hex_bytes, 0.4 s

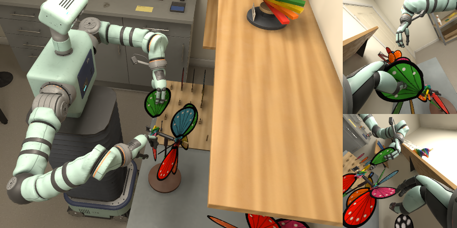R -43 746 495, 43 88 21, 55 -44 71, 26, tips 13 20 104, 20 59 106, 5 58 105. L -22 748 717, -3 98 -18, -36 16 92, 0, tips 14 -35 103, 20 -45 105, 5 -43 105. Base. Camera 1994, 3 75 66, 100 -3 0

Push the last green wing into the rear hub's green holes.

800800800800800800AEA80080080080080080080080080089F6F18C58027FC80EFFF800800800800800800800800800800800800
